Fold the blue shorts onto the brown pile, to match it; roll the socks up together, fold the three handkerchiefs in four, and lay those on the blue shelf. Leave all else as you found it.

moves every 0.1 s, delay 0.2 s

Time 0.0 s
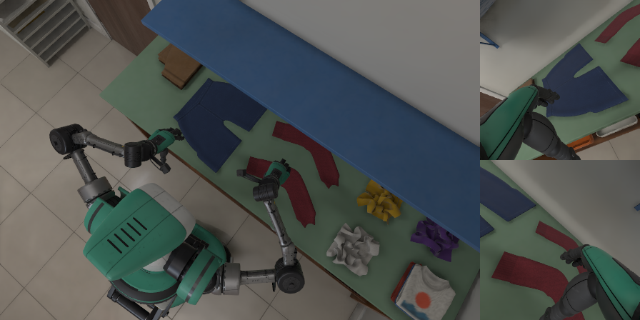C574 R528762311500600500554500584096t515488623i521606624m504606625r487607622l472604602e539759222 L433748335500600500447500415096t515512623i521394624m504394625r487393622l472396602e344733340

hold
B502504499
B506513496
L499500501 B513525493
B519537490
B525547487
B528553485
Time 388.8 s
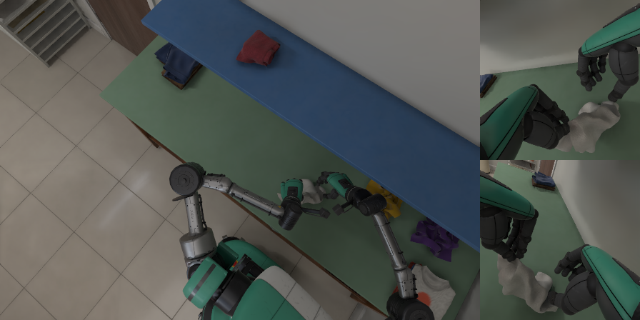C574 R575755297478597493469500595039t515520624i521573625m504574625r488570622l472572610e621725199 L551756294522597499493501400000t517464623i521451625m504455624r488453621l472451609e458706298

Ri500499500 L501500500
R499500500 L502500500
hold
R499500500t499501500 L501500500
R499500499 L501499501
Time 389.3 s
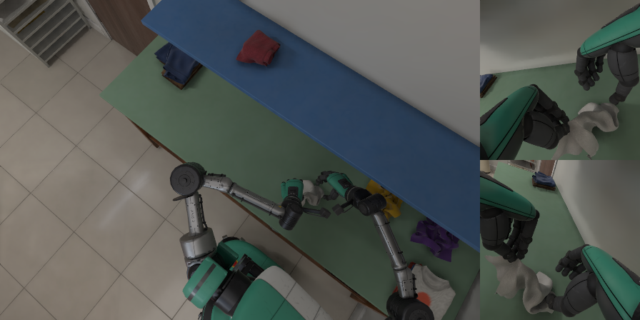C574 R575756297478597493469500595041t516519624i521574625m504574625r487574621l472577609e621725199 L552756294522598499493501400000t517464623i521451625m504455624r488453621l472451609e458706298

hold
R499500500 L501499500
hold
hold
hold
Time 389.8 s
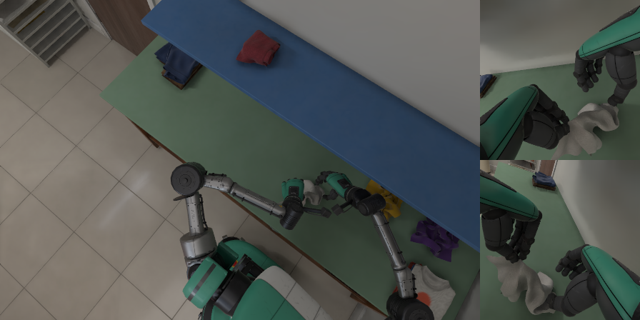C574 R575756297478597493469500595040t515520624i521574625m504574625r487574621l472577609e621725199 L552756294522597499493501400000t517464623i521451625m504455624r488453621l472451609e459706298

R506493498500502499500 L497496500500503500500
R513486495500505499500 L494492502500505500500
R520478492501508499500 L491487504500508500500
R525476489501510500500 L489485506499511500500
R527480486501511500500 L487483508499512499500
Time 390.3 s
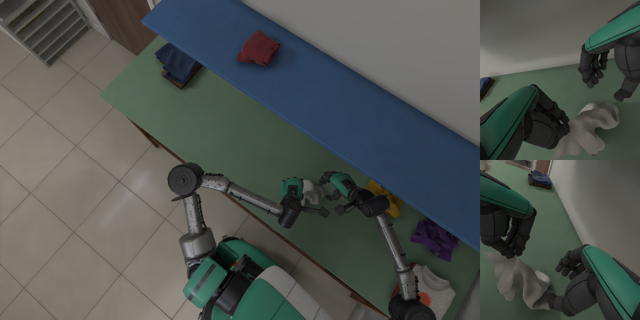C574 R579751295479598494475500597040t515520624i521574625m504574625r487574621l472577609e622723196 L550753295522598497486500401000t517464623i521451625m504455624r488453621l472451609e454707297

R526486483501511499500e510492476 L485484510499512499500
R525493480502509498500e511494471 L485484512500510499500
R524497478503508497500 L484484514499509498500
R523501476504508497500 L483485515499509497500
R522501475504508497500 L482485517499508497500
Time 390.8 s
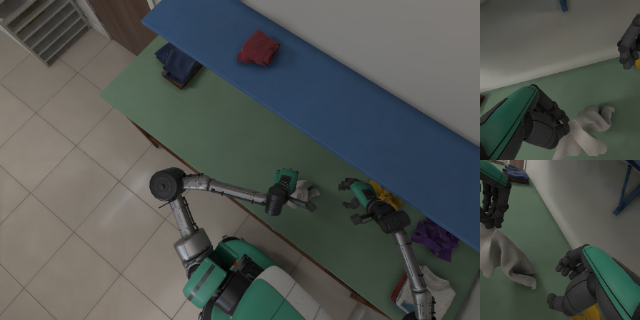C574 R593745286480598502493497600040t515520624i521574625m504574625r487574621l472577609e627720182 L543745300522597491467499406000t517464623i521451625m504455624r488453621l472451609e440712294

R521501473504508497500 L481486518499508498500
R521502471504508497500 L481486520499508498500
R520504468504508497500 L480486522499509497500
R519505466504507497500 L479486523499509497500
R517507464504507497500 L478487525499508497500
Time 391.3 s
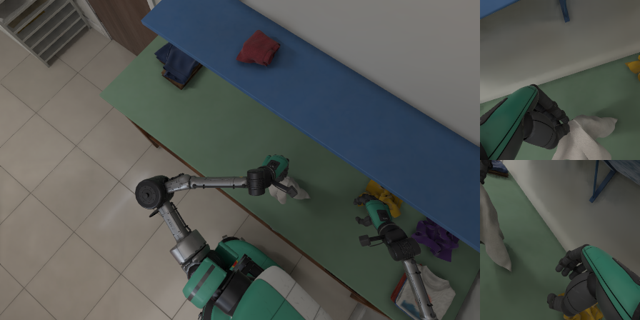C574 R603746274486598511506489599040t515520624i521574625m504574625r487574621l472577609e630722167 L535738309525596486455499411000t517464623i521451625m504455624r488453621l472451609e430717289

R516508464504508497500 L478487526499508498500
R515510465504507497500 L479489525499507498500
R513510468503506497500 L481490523499507498500
R509508475502505498500 L485493518499505499500t504463480
R506506482501503499500 L490495513500503499500
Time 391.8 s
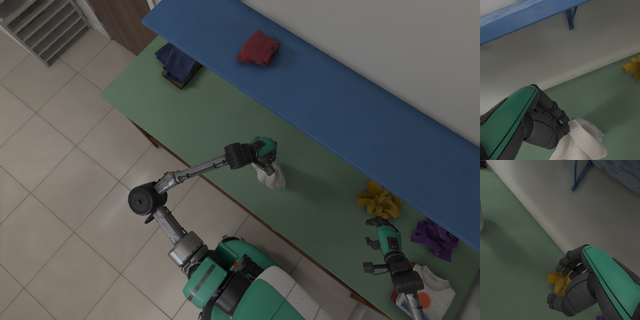C574 R612751254495598521519480596040t515520624i521574625m504574625r487574621l472577609e627727139 L523732322527594480441500419000t517464623i522451625m504455624r488453621l472451609e423722285

R503504491 L495497507
R501501497500500500500
L500500500500500500500
hold
hold
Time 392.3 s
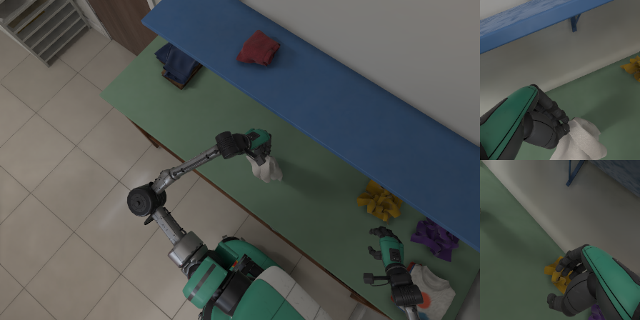C574 R614752250496597522521479595040t515520624i521574625m504574625r487574621l472577609e625728133 L520730326527594479439500421000t517464623i522451625m504455624r488453621l472451609e422723285

hold
hold
hold
hold
hold
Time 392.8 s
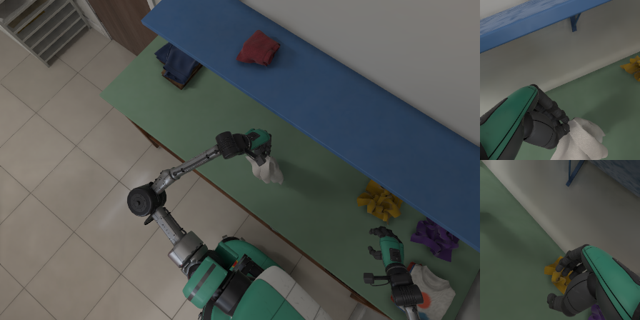C574 R614752250496597522521479595040t515520624i521574625m504574625r487574621l472577609e625728134 L520730326527594479439500421000t517464623i522451625m504455624r488453621l472451609e422723285

hold
hold
hold
hold
hold
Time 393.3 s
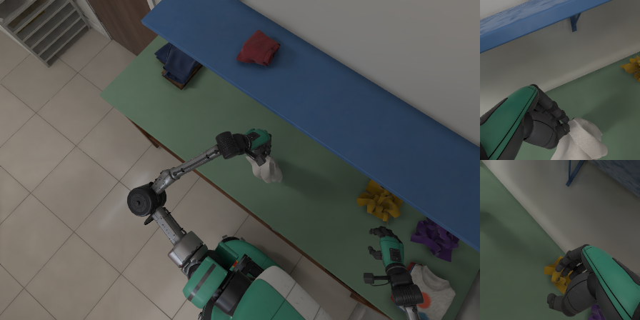C574 R614752250496597522521479595040t515520624i521574625m504574625r487574621l472577609e625728134 L520730326527594479439500421000t517464623i522451625m504455624r488453621l472451609e422723285

hold
R500500499
hold
hold
hold
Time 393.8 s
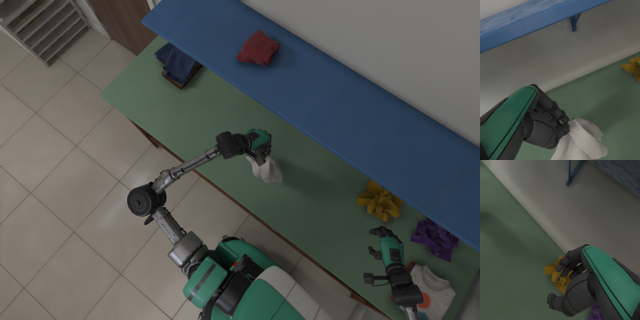C574 R614752250496597522521479595040t515520624i521574625m504574625r487574621l472577609e625728133 L520730326527594479439500421000t517464623i522451625m504455624r487453621l472451609e422723285

hold
hold
hold
hold
hold
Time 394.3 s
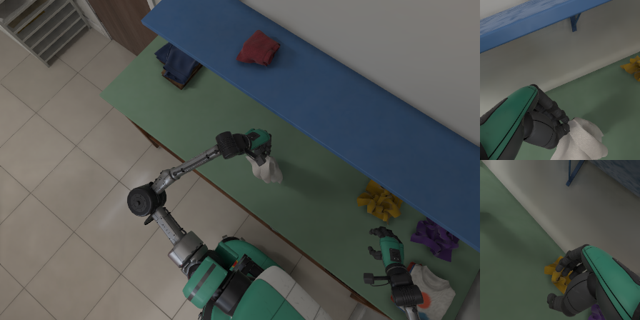C574 R614752249496597522521479595040t515520624i521574625m504574625r487574621l472577609e625728133 L520730326527594479439500421000t517464623i522451625m504455624r488453621l472451609e422723285

hold
hold
L501496493
L503493485
L506490475500501501500
L508490469
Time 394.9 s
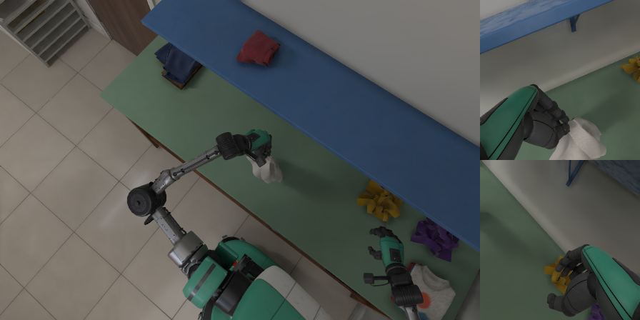C574 R614752250496597522521479595040t515520624i521574625m504574625r487574621l472577609e625728133 L521729324527594479439500421000t517464623i522451625m504455624r488453621l472451609e422723284

L510491467501501501500
L511493468501500501500
L512495469e504492501
L512497470500500501500e505490502
L513498472e506490503
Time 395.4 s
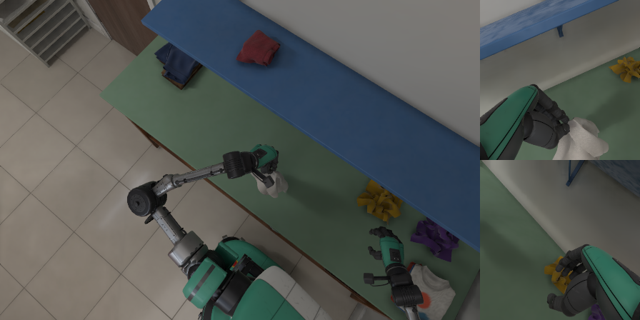C574 R614752249496597522521479595040t515520624i521574625m504574625r487574621l472577609e625728133 L525725309526595480439500421000t517464623i522451625m504455624r488453621l472451609e423721285

L514500472501501501500
L516504472501501501500
L518510472501501502500
L518516475
L516520479501500502500
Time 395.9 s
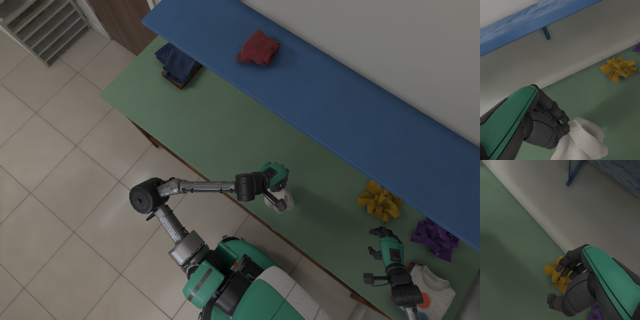C574 R614752249496597522521479595040t515520624i521574625m504574625r487574621l472577609e625728133 L532726294523595482438500422000t517464623i522451625m504455624r488453621l472451609e426716287

L512522488501500502500
L510523496501500502500
L510526503501500501500
L512529508502500501500e508500504
L513531511502500502500
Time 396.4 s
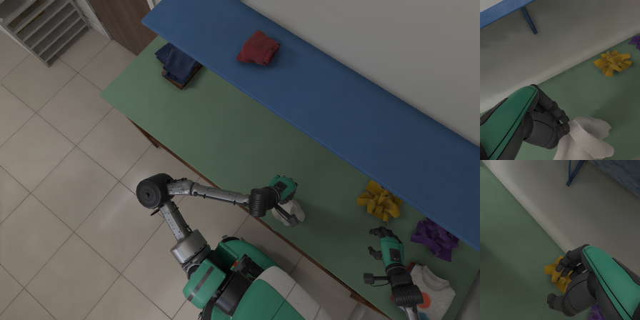C574 R614752249496597522521479595040t515520624i521574625m504574625r487574621l472577609e625728133 L539737287520597484438499421000t517464623i522451625m504455624r488453621l472451609e432714290

L514530514502500502500
L514530515501500502500
L513529515501500502500
L513527515502500501500
L512525516502500501500
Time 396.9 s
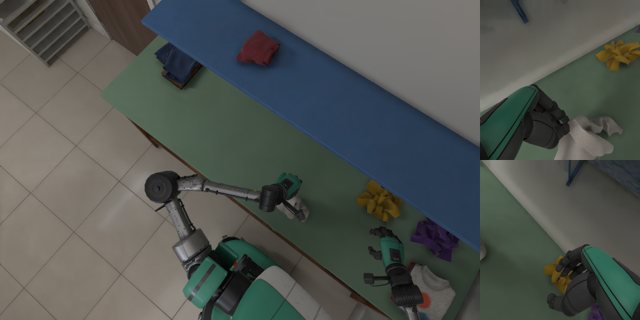C574 R614752249496597522521479595040t515520624i521574625m504574625r487574621l472577609e625728133 L546753294516598486438499422000t517464623i522451625m504455624r487453621l472451609e437715293

L513524517502500501500
L514523519502500501500e516501508
L515523519502500501500e517499506
L515522519502500502500e518502507
Re500498500 L515522520e519504507
